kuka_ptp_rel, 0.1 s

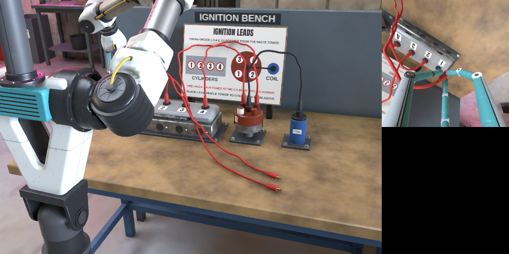R joints 128 6 -114 105 98 -66 0, 590 112 239, 39 -1 -92, -6 100 -4, 13, tips 0 -13 198, 9 4 197, -13 7 198. Torso joints 366. Base. Camera -615 -610 699, 84 34 -43, 36 -93 -4

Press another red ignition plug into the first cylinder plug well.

PTP_REL {A1 -1.38, A2 -1.34, A3 -2.00, A4 -1.97, A5 -2.61, A6 0.82, A7 -1.58}
GRIP(0.0)
SET_middle({middle_x 1.5, middle_y -0.6, middle_z -0.5})
